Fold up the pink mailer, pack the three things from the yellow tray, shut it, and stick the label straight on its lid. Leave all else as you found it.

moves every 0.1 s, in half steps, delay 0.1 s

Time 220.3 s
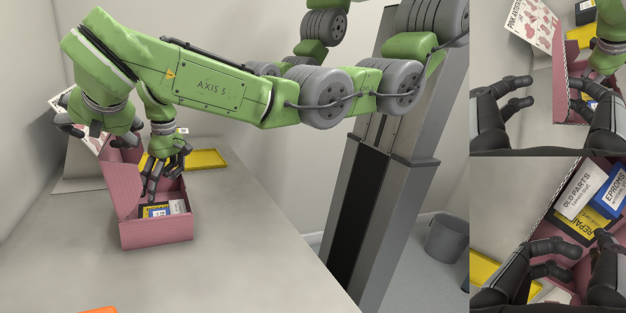C523 R460583397505600508444510417038t518527597i518581643m482582643r482522598e518517439 L435541364455560566589536528042t518529630i518471631m482471631r482529631e533515354

R495484491496486502500
R500496500
hold
Rt500495511i500491504m500491504r500498509
Rt500488523i500491503m500492503r500493513 Lt501500500
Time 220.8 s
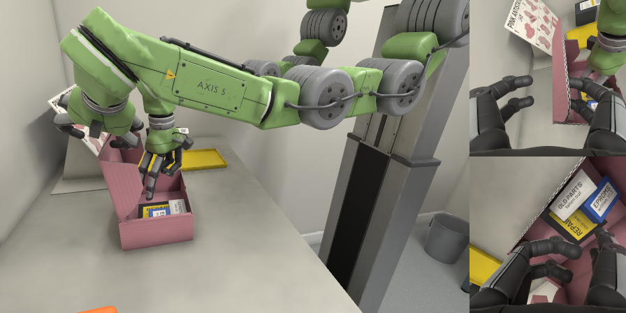C523 R459581395504600507450508414039t518526599i518581644m482580644r482521599e518516438 L434541364455560566589536528043t518529630i518471631m482471631r482529631e533515354

Rt500486525i500479507r500492513
Rt500485518i500479506m500495501r500491513
Rt500480518i500479505m500495500r500490512
Rt500471522i500479503m500495500r500489512
Rt500469520i500479502m500495500r500488511
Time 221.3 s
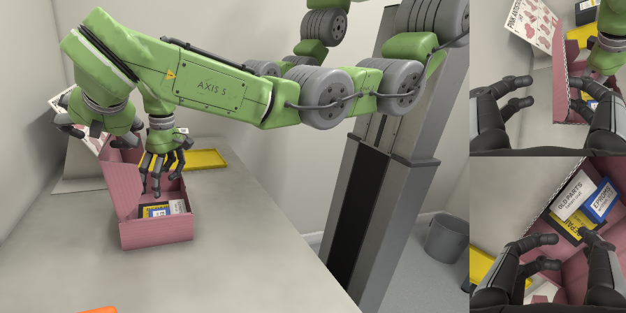C523 R459581395504600507449508414038t519499634i518552652m482569646r482509619e518516438 L434541364455560566589536528043t519530630i518471631m482471631r482529631e533515354

Rt500464514i500479500m500494500r500487510
Rt500467507i500479499m500493500r500486510
Rt500470502i500479497m500493500r500485509
Rt500467498i500480496r500485508 Lt499500500
Rt500461493i500480495r500484507
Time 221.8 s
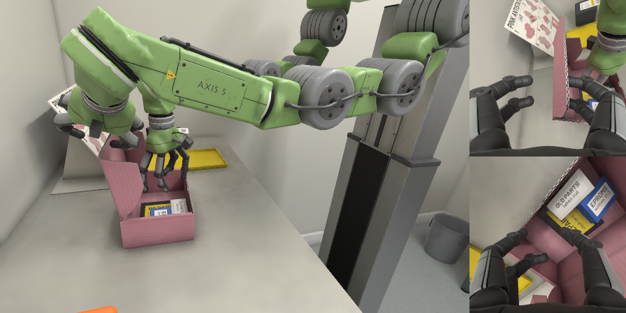C523 R459581395504600507449508414055t518450648i518521650m482560647r482489634e518516438 L434541364455560566589536528043t519530631i518471631m482471631r482529631e533515354

Rt500472493i500481494r500483506 Lt499499500
R500498500500496500500t500488497i500481492r500483505
R499498494500486502500t500503502i500482491r500482504
R495498487497476506500t500507504i500483490r500484503
R494500483497470506500t500507503i500484489r500487502
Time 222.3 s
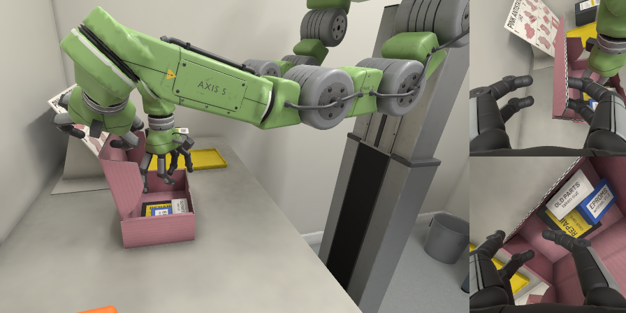C523 R458581393502600506457507410050t519428645i518494639m482559647r482464641e518516437 L434541364455560566589536528042t518529631i518471631m482471631r482529631e533515354

R494500481497466506500i500488490r500490502
R492498479495464508500i500492492r500492502
R492500481495464508500i500495493r500494502 Lt501500500
R492500481497466506500i500497494r500494502
R492500479497466506500i500497494r500494502
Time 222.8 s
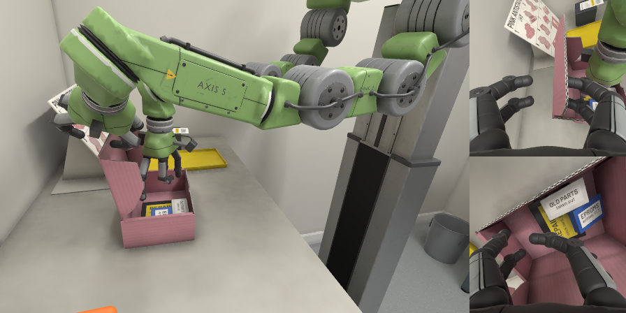C523 R455582388495600503487503401033t519433646i518481627m482559647r482452644e518517435 L435541364455560566589536528042t519529631i518471631m482471631r482529631e533515354

R492502479497466506500t500501500i500498494r500494502
R492500481497466508500t500502500i500498494r500494501
R494500481495466508500i500499494r500493501
R494500483495466508500i500499494
R494500483497468506500i500499494
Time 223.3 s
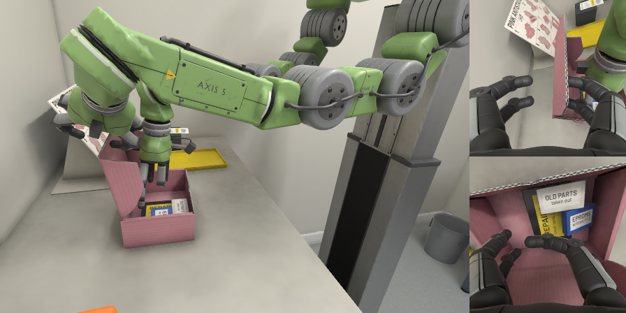C523 R452583382489599498519500402028t518435646i518478617m482559647r482442647e518519433 L435541364455560566589536528043t519529631i518471631m482471631r482529631e533515354

R493498487498474504500i500499494r500499500
R499500494498486502500i500499494
Ri500500494 Lt499500500
Ri500500494
Ri500500494
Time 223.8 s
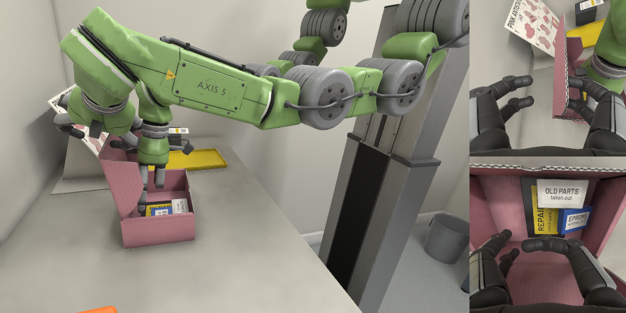C523 R451583379488599496530500405027t518435646i518477608m482559647r482441647e518518433 L434541364455560566589536528043t518530631i518471631m482471631r482529631e533515354

Ri500500494
Ri500500498
R504510504500502500500i500500498
R504526504500506500500i500500498
R506538503500508500500
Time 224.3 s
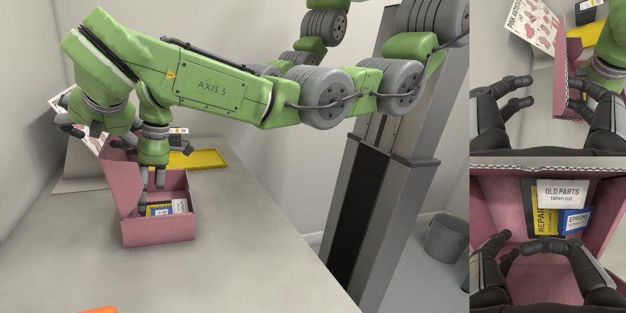C523 R451586379488599496528500404027t518434646i518478603m482559647r482441647e518519433 L435541364455560566589536528043t518530631i518471631m482471631r482529631e533515354

R504538502500506502500i500500498 Lt501500500
R504536504i500500498
R504532504i500500498
R504528502i500500498
R504526502i500500498
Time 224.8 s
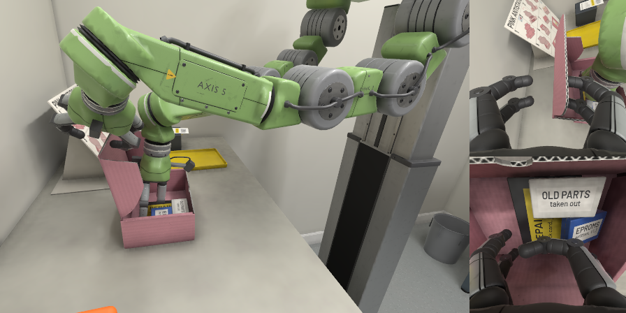C523 R452595379487599497526500403027t518435646i518478600m482559647r482441647e518520432 L435541364455560566589536528043t519530631i518471631m482471631r482529631e533515354

R504518504
R504508504i500501498
Ri500501500
Lt499499500
hold
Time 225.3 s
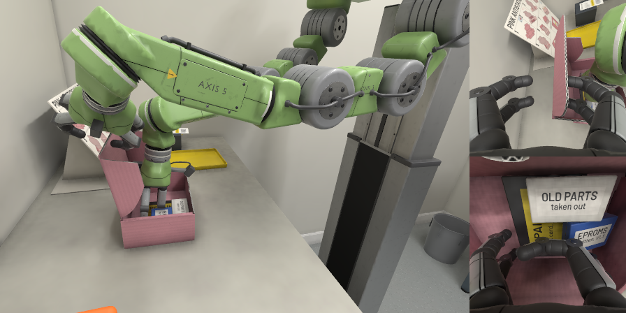C523 R452597380487599496526500403027t518434646i518477596m482559647r482441647e517520432 L435541364455560566589536528043t519530631i518471631m482471631r482529631e533515354

Rt500501500
hold
Rt500501500i500501501m500495500r500504500
Rt500501500m500493501r500507501
Rm500493501r500507501
Rm500493501r500507501
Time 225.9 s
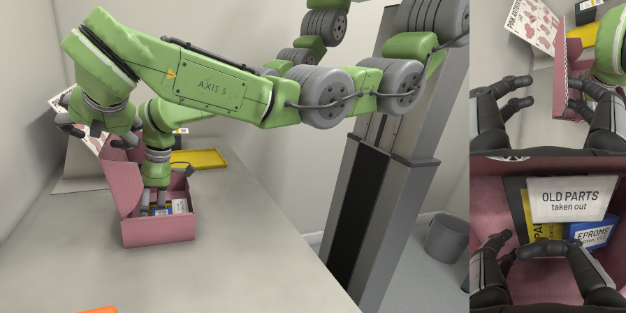C523 R452597380487599496526499403026t518436646i518477596m482555647r482445647e517521432 L435541364455560566589536528042t518529631i518471631m482471631r482529631e533515354

Rm500493501r500507501
Rt500501500i500500501m500493500r500507500 Lt501500499
Rm500493500r500507500
Rm500493500
hold
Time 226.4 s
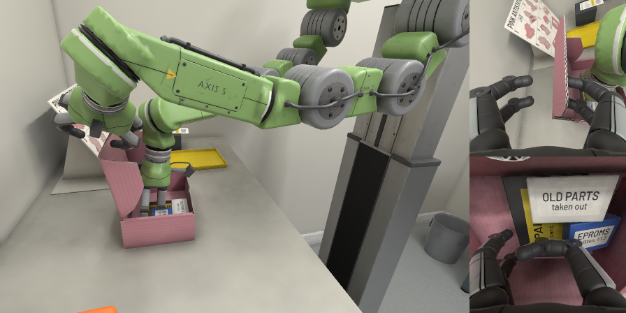C523 R452597380487599496526500403024t518437646i518477596m482550647r482449647e517521432 L435541364455560566589536528043t519529630i518471631m482471631r482529631e533515354

Rt500499499i500501501
Rt500497498
Lt500500501
hold
hold
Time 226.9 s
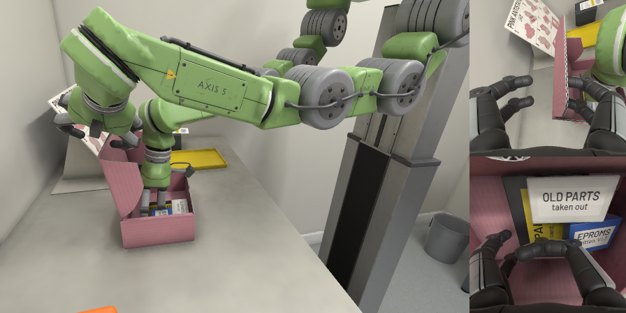C523 R452597379487599496526500403027t518434644i518477596m482550647r482449647e517521432 L435541364455560566589536528043t519530631i518471631m482471631r482529631e533515354

R501500506
R499500510
R496498518t500505501
R494496523
R493498529
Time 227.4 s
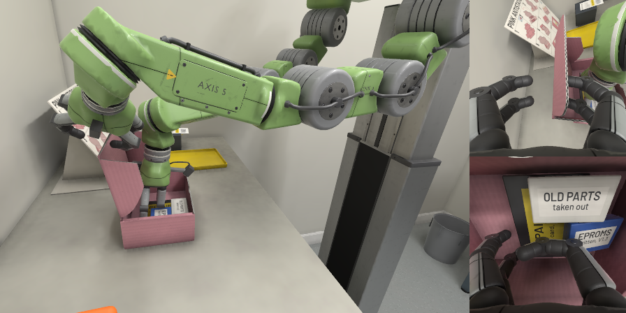C523 R451597382487599496526500403024t518437645i518477596m482550647r482450647e517522434 L435541364455560566589536528043t519530631i518471631m482471631r482529631e533515354

R493498531t500503500
R493498531
R495496526 Lt499499499
R498498516
hold
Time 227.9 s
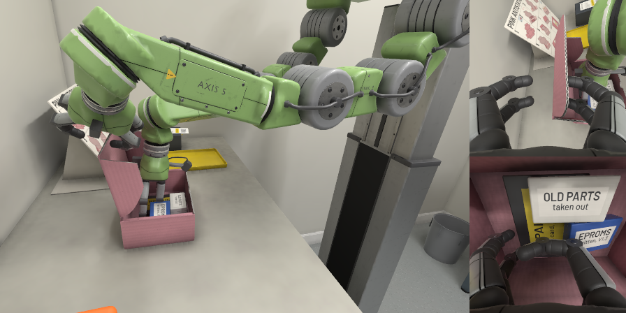C523 R448597388487599496526500403022t518440645i518477596m482550647r482450647e517524437 L435541364455560566589536528043t518529631i518471631m482471631r482529631e533515354

hold
hold
R498498502
R494498499
R492498497
R490498497
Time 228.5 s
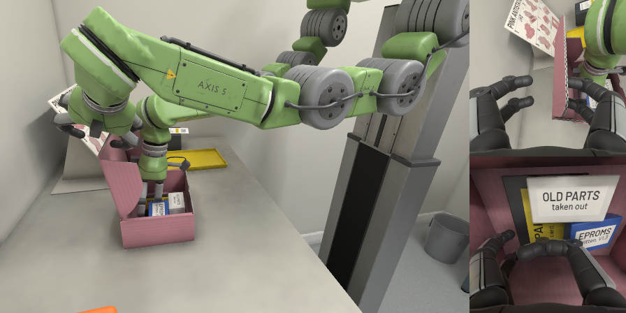C523 R447597387487599497526500403022t518440645i518477597m482550647r482449647e516522436 L435541364455560566589536528042t518529630i518471631m482471631r482529631e533515354

R490498497
R492498497 Lt501500500
hold
hold
R502498504 Lt500500501
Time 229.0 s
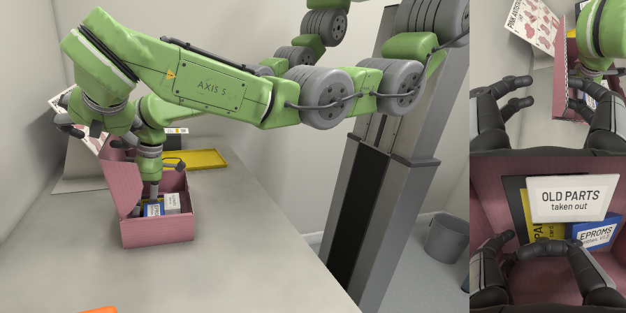C523 R445597386487599497526500403022t518440645i518477597m482550647r482449647e514519435 L435541364455560566589536528043t519529630i518471631m482471631r482529631e533515354

hold
hold
hold
Rt500501500m500506500r500494500
Rm500507499r500493499 Lt500500499
Rm500507499r500493499
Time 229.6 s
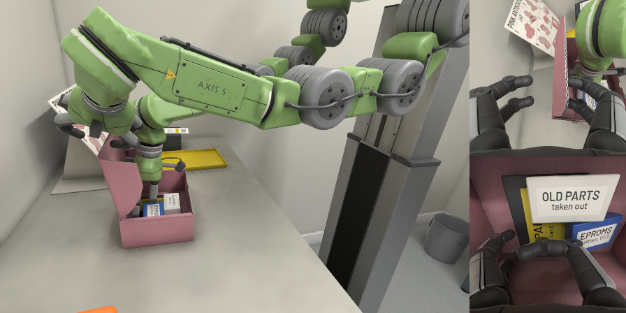C523 R445597386487599497526500403021t518441645i518477597m482553647r482446647e513519435 L435541364455560566589536528043t519530631i518471631m482471631r482529631e533515354

Rt500501500m500506499r500494499
Rm500503500r500497500
hold
Rt500499501r500499501
Rt500498501m500501501
Rr500499500 Lt500499500
Rt500498500
Rt500498500
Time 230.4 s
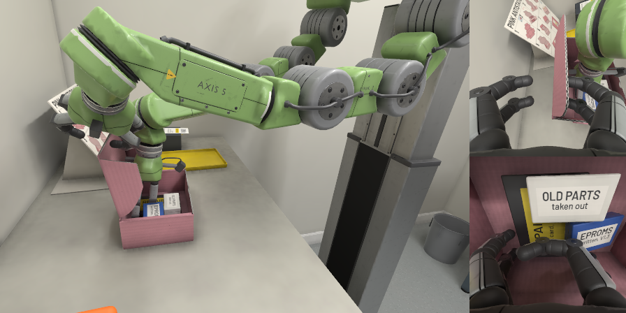C523 R445597386487599497526500403022t518440646i518477597m482559647r482440647e513519435 L435541364455560566589536528043t519530630i518471631m482471631r482529631e533515354

hold
R504494502
R506476505t500499500
R510456505
R517434510m500501499
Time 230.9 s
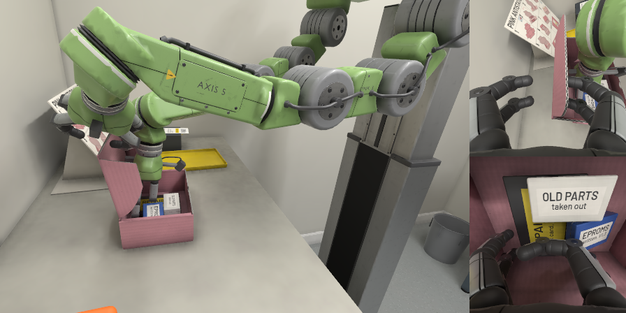C523 R445594386487599497526500403024t518438646i518477597m482559648r482440647e515520436 L434541364455560566589536528042t519529630i518471631m482471631r482529631e533515354

R527420515t500499500
R540414520e528516519
R550420521
R537450516 Lt499500500
R515482510
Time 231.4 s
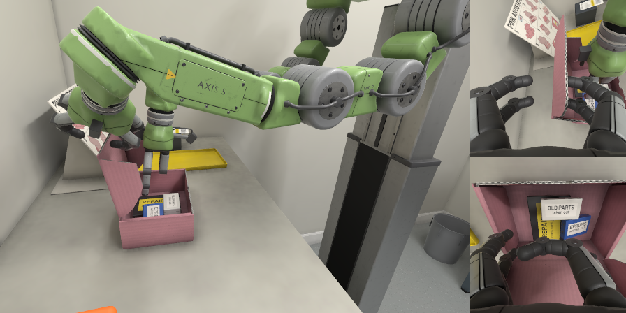C523 R454575390486599496526500403025t518437646i518477597m482560647r482440647e523524440 L435541364455560566589536528042t519529630i518471631m482471631r482529631e533515354

hold
hold
hold
Lt501500500
R506496505498504496500t500501501i500525525m500495500r500505500
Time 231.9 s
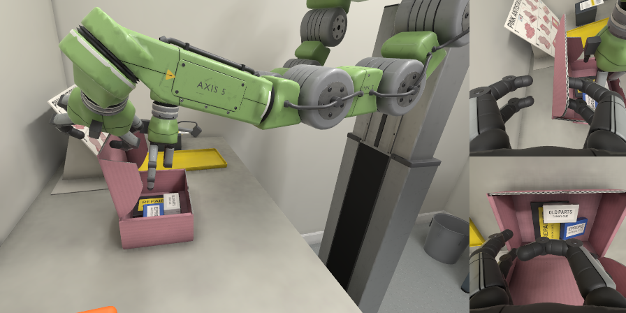C523 R454575390487599497526500403025t518437646i518477597m482560647r482440647e523524440 L434541364455560566589536528043t518529631i518471631m482471631r482529631e533515354

R511494511495512491500t500506501i500552534m500489500r500510500
R514494517491520485500t500507501m500488500r500511500
R520494524490526481500t500506500m500488500r500511500
R522494526488528479500m500488494r500511496
R521492528486528479500t500503499m500488490r500511492
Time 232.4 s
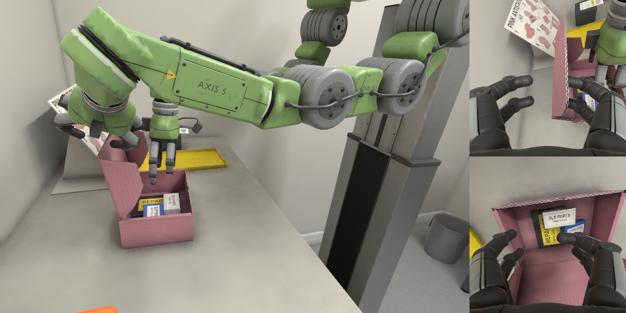C523 R458573393497600492510492401067t518444647i518526630m482547647r482452647e522522444 L434541364455560566589536528043t519530631i518471631m482471631r482529631e533515354

R522494526486528479500t500507500m500487485r500512487 Lt500499500
R522494526488528479500t500512499m500490488r500512487
R522494526488528477500t500515493m500496493r500504493
R520494526488530477500t500513491m500497498r500504496
R513496527488530479500t500507493r500502498
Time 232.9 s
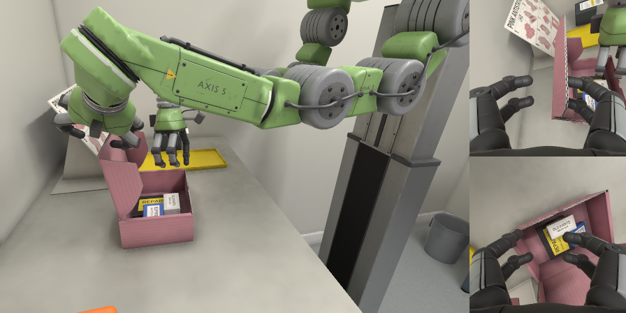C523 R463572399513597479482481403055t518459643i518529630m482531631r482468632e522521452 L435541364455560566589536528042t519529631i518471631m482471631r482529631e533515354

R507498531486528479500t500505493
R501500530486528479500t500504493
R499502532488528479500t500505493
R497502532488528479500t500504496
R497502532486528479500t500501501i500498500m500498500r500502500
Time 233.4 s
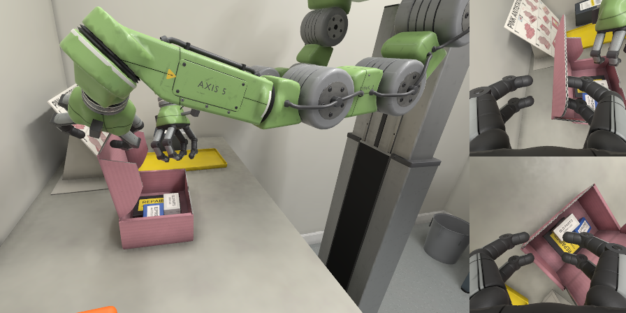C523 R464572406523590463453477415046t518467632i518529630m482529631r482470630e521521459 L434541364455560566589536528042t519529631i518471631m482471631r482529631e533515354

R497502530486528479500t500504501i500493498m500492498r500508498
R497502530488528479500t500499500i500499500m500499499r500501500
R497502530488528479500t500504497i500495498m500495498r500505498 Lt499500500
R497504528488528479500t500500498i500504501m500505501r500496501
R493508525488528479500m500504501
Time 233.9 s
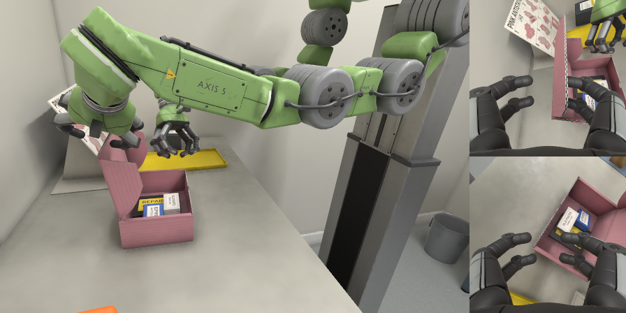C523 R463572413528580446429480433039t518471631i518525629m482525629r482474629e520521467 L434541364455560566589536528042t518529631i518471631m482471631r482529631e533515354

R488514519488528479500
R484518515486530479500 Lt501500500
R483520510486530479500
R483520510488530481500
R483520510488528481500
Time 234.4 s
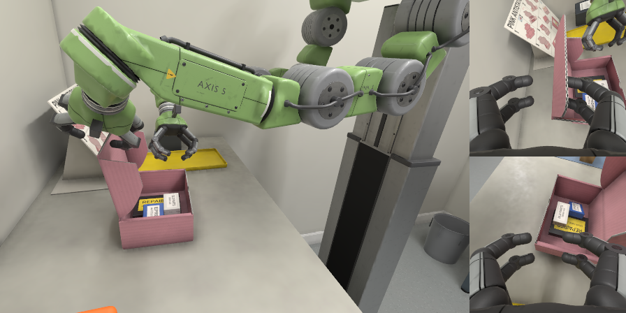C523 R459577417527567431411490456043t518470630i518529630m482529631r482471630e518523472 L434541364455560566589536528042t518529631i518471631m482471631r482529631e533515354

R485518511488526481500e488514515
R487514507490524483500e491516511 Le496498498
R491510505493516489500
R498504502496508496500
R502500502
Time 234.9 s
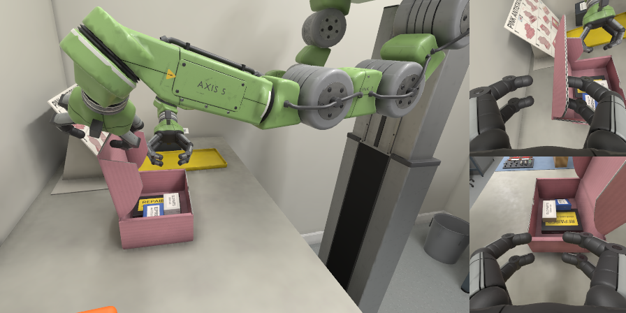C523 R454580418521557421403500474043t518470630i518529630m482529631r482471630e517526474 L434541364455560566589536528043t519529631i518471631m482471631r482529631e533515354

hold
hold
R499512492 L521504506
R496526483 L539508510
R494534481 L551512511
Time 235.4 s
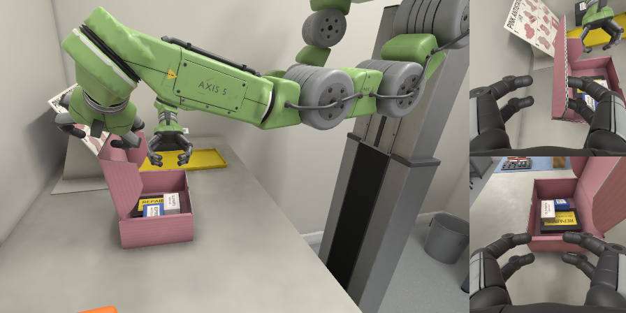C523 R454583417521557421403500475043t518470630i518529630m482529631r482471630e515526474 L437541365455560566589536528043t519529631i518471631m482471631r482529631e536518356

R495534485500502500500 L555512513
R499526492 L557514516
R502514498 L555512515
R506512501t500501501i500502502 L553508513
R504512500502500500500i500503502 L551506513
